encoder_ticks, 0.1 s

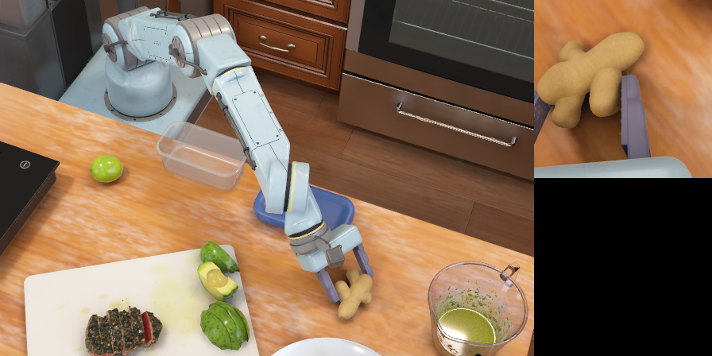R joints 37 49 -7 54 10 40 147, 681 -486 18, 60 -35 -72, -49 -87 1, 65. Torso joints 357. Camera 837 -1274 1244, -22 61 -77, 93 37 3
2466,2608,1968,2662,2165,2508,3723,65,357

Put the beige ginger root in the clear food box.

2451,2598,1941,2655,2153,2530,3746,55,357
